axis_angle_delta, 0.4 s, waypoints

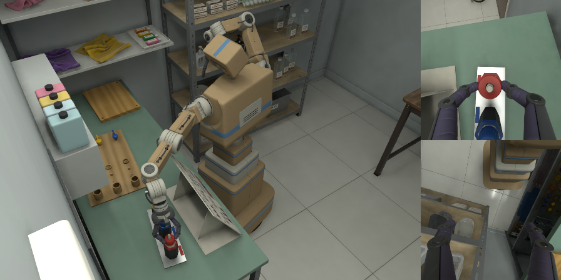R 314 -146 238, 0 0 -100, 0 100 0, 126, tips 0 -74 146, 0 74 147. L -316 788 127, -38 16 -91, 38 93 0, 35, tips 0 25 146, 0 -27 146. Base. Camera -976 1237 1400, 50 -53 -68, -73 -68 -1

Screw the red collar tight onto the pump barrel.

right position: 0.0 0.0 0.0; index: 0.0 0.0 0.0
left position: -0.2 -0.3 0.0; rotation: -0.02 0.00 -1.00 27.0; gripper: 2.0; thumb: 0.0 -2.3 -0.9; index: 0.0 3.4 -1.4
base: 0.0 0.0 0.0
